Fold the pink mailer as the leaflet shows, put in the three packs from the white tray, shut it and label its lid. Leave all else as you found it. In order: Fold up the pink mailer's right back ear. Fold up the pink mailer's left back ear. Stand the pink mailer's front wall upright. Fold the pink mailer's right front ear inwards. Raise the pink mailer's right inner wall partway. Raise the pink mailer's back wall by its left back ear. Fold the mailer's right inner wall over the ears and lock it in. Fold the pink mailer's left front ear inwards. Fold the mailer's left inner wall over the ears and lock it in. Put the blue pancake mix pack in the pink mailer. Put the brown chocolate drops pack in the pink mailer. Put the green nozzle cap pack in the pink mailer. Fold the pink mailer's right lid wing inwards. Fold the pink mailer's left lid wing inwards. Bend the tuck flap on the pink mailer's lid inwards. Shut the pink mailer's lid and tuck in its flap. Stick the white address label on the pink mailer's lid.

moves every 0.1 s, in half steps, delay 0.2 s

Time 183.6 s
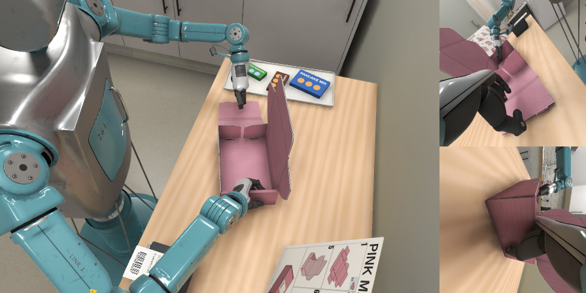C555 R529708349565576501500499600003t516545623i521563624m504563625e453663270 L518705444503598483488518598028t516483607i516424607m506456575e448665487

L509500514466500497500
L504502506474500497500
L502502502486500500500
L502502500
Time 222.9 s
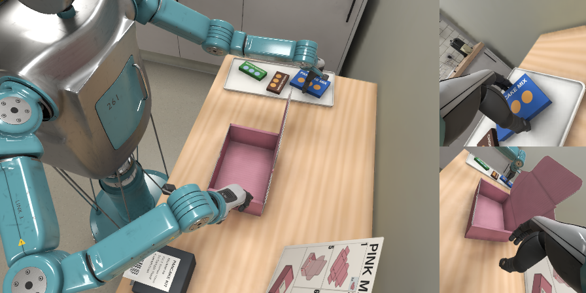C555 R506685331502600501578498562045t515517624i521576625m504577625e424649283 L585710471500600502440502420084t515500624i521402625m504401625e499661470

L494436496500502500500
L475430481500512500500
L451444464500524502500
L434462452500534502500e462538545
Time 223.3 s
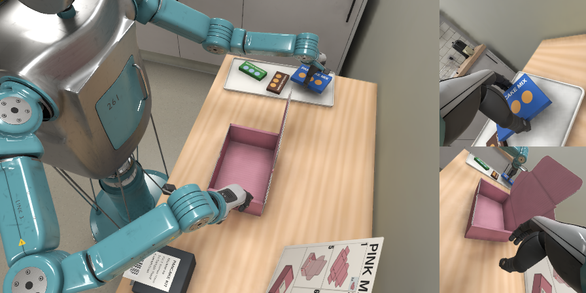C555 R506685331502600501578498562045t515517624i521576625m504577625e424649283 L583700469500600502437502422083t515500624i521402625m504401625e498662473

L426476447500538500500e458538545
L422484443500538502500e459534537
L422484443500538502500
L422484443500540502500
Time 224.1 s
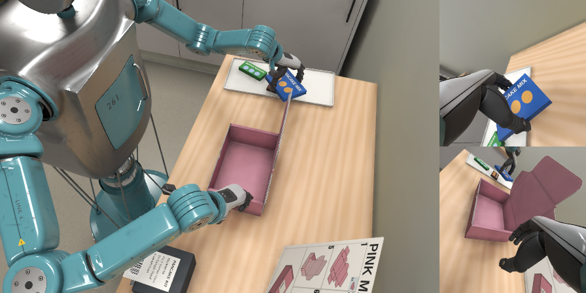C555 R506685331502600501578498562045t515517624i521576625m504577625e424649283 L552690447501600502406502466083t515500624i521402625m504401625e484674486

L429488419500538502500
L437490410498534502500e503508470
L444494400498530502500
L454496394500524500500
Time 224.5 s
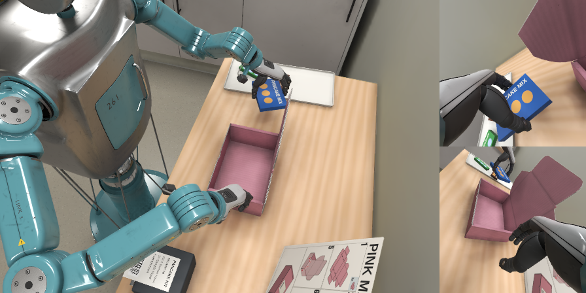C555 R506685331502600501578498562045t515517624i521576625m504577625e424649283 L537688430502600502400502493084t516500625i521402625m504401625e482677483

L462498393500520500500
L466498391500520500500t500488500
L466500391500520502500
L468498391498520500500e518486431
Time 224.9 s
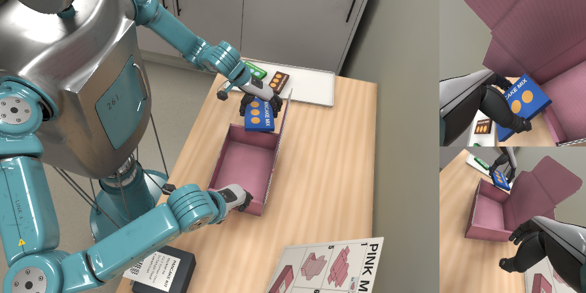C555 R506685331502600501578498562045t515517624i521576625m504577625e424649283 L528687408502600502400502509084t516500624i521402625m504401625e484678468

L468500391498520500500e532468445
L468508395498518500500e538458453
L471520405500516500500e526466455
L480548435500512500500e501494472
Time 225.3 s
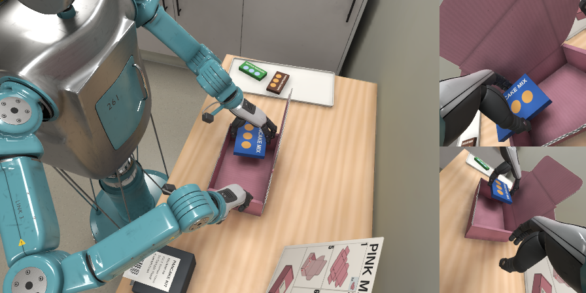C555 R506685331502600501578498562045t515517624i521576625m504577625e424649283 L522688387502600502402502522084t516500624i521402625m504402625e488675457

L489572466498506502500e484516495
L496584488
L498580498t499487501
L500560500
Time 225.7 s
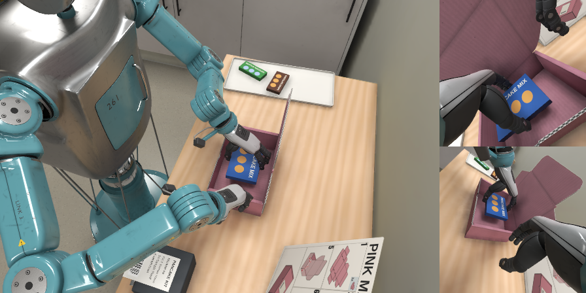C555 R506685331502600501578498562045t515517624i521576625m504577625e424649283 L518701375502600502404501528084t516500624i521402625m504402625e488674452

L500538502
L500518502
hold
hold
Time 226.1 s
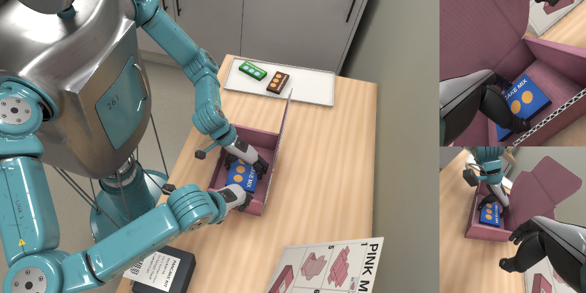C555 R506685331502600501578498562045t515517624i521576625m504577625e424649283 L518710375502600501404501528084t515500624i521402625m504402625e485677453

Lt500490501i500506501m500503501
Lt500497500i500502500m500501500
Lt500501500i500499500m500499500
Lt500501500i500499500
Lt500501500i500498500m500498500
Lt500502500m500497500
Li500498500
Lm500499500
Lt500503500i500500501m500502500
L500498500t501502500i500502500
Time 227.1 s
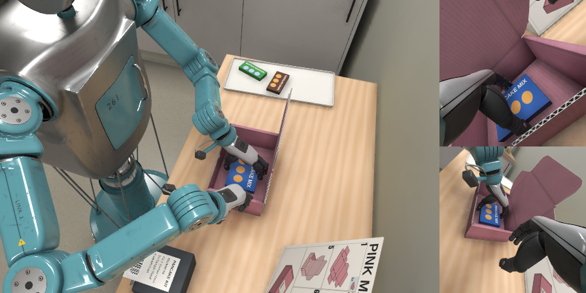C555 R506685331502600501578498562045t515517624i521576625m504577625e424649283 L518710375502600501404501528092t514504624i521398625m504398625e485677454

L500492500i500503500
L500464500i500502500
L500432500i500498498
L500414500i500496498e526472487
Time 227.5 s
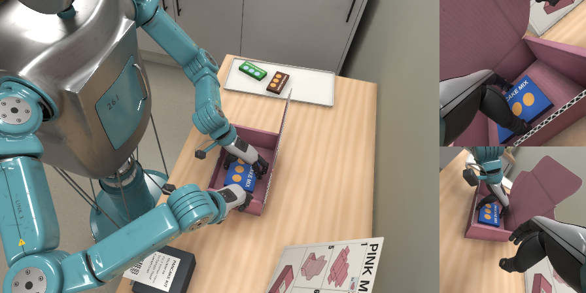C555 R506685331502600501578498562045t515517624i521576625m504577625e424649283 L518707375501600501404501528090t515507624i521404627m504400625e486676453

L502416508i500496498
L513430534500502500500e535468521
L522452565e538470559
L531476589500502500500e525480585
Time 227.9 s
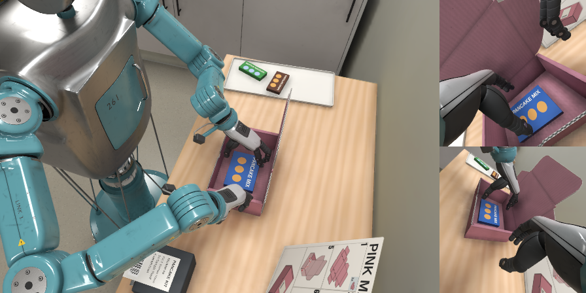C555 R506685331502600501578498562045t515517624i521576625m504577625e424649283 L519690378502600501404502529090t515507624i521404627m504400625e492670453

L533492597500502500500
L532500601502504500500
L532500601
L534500601500502500500
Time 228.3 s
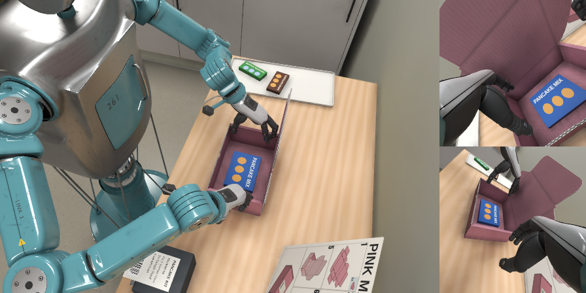C555 R506685331502600501578498562045t515517624i521576625m504577625e424649283 L526687398502600501405502531089t515507624i521404627m504400625e494668473

L534500601500502500500
L534502601500504500500
L535504599
L537506599500504500500
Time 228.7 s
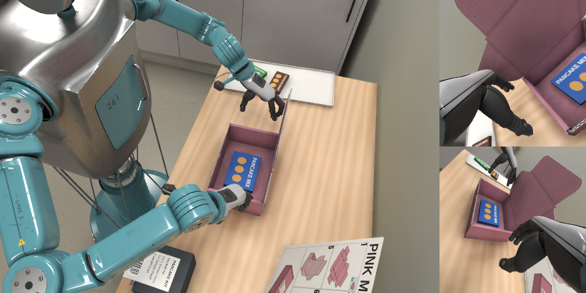C555 R506685331502600501578498562045t515517624i521576625m504577625e424649283 L533687419502600501406502533089t515507624i521404627m504400625e490664494

L539508599502504500500
L539510599502506500500
L541512597500506500500
L543514596500506500500
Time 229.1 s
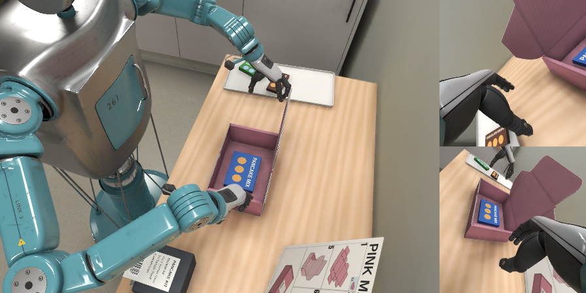C555 R506685331502600501578498562045t515517624i521576625m504577625e424649283 L541689440502600501407502536089t515507624i521404627m504400625e482656511

L545518596500506500500
L545518596500508500500
L543518594500508500500
L533522575
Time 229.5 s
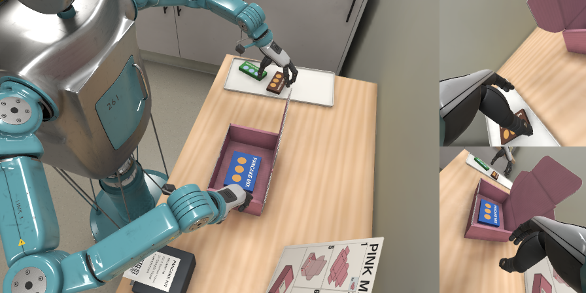C555 R506685331502600501578498562045t515517624i521576625m504577625e424649283 L550692461502600501409501541089t515507624i521404627m504400625e476648522

L522526553500502500500
L513518526
hold
L500502500
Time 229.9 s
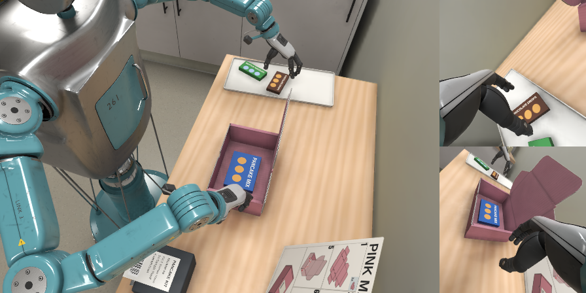C555 R506685331502600501578498562045t515517624i521576625m504577625e424649283 L556697473502600500410501543089t515507624i521404627m504400625e474645525

hold
hold
L500524504500504500500t500492500i501497498m500506500
L498548508500508500500t500488500i501503498m500511500
L498552506t500493500m500511500
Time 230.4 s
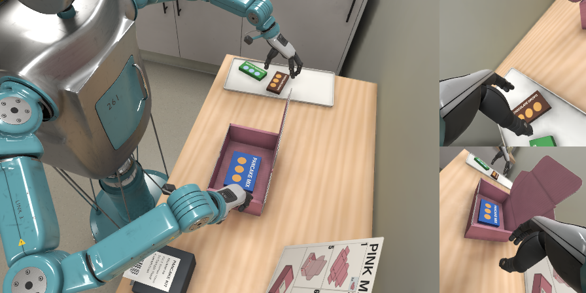C555 R506685331502600501578498562045t515517624i521576625m504577625e424649283 L556699473502600501410502544087t515505624i521405627m504401625e474645524

L500540502t500494500i500504498m500505500
L500532500i500499499
L500528500t500490501i500501501m500503500
L500518500t500499500i500502500m500502500
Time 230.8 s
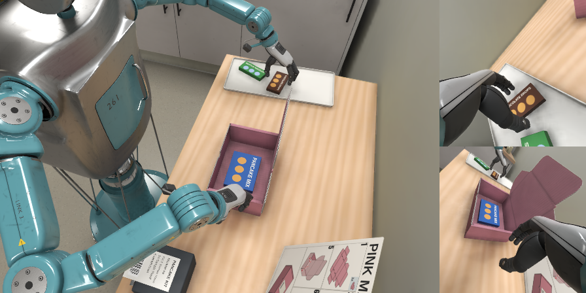C555 R506685331502600501578498562045t515517624i521576625m504577625e424649283 L555708474502600501411501546071t515495624i521408625m504411625e473649523

Lt500496500i500503500m500501500
Lt500492500i500507500m500503500
Lt500503500i500502500m500499500
Lt500505500m500499500
